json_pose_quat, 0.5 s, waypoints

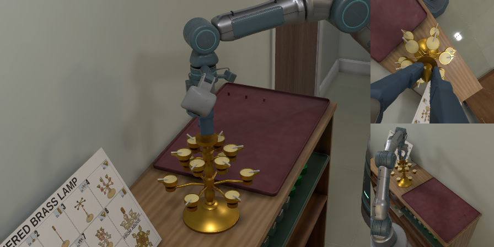R 633 258 1139, -1 10 -100, -20 97 10, 21. Base. Camera 515 1593 1961, 11 -85 -51, -99 -9 -6
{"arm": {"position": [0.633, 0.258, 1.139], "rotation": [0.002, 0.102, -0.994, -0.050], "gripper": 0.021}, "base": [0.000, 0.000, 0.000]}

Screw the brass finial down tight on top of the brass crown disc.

{"arm": {"position": [0.646, 0.253, 1.139], "rotation": [-0.022, -0.450, -0.892, -0.047], "gripper": 0.000}}
